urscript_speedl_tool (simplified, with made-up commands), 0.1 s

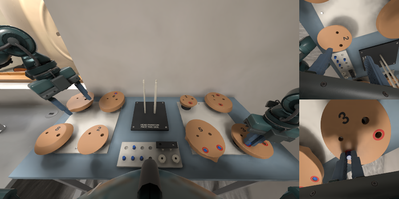R 392 376 191, -1 100 -1, 94 0 -34, 10. L -263 251 272, 26 97 0, 49 -13 86, 70. Base. Head 0 40. Camera 458, 0 64 76, 100 0 0

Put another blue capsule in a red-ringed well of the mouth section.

right: speedl(in_tool([-0.002, 0.003, 0.015, 0.00, 0.00, 0.00]), a=5)
right: rq_move(208)
left: speedl(in_tool([0.000, 0.000, 0.000, 0.00, 0.00, 0.00]), a=5)
left: rq_move(94)
set_base([0.000, 0.000, 0.00])
set_head([0.00, 0.00])
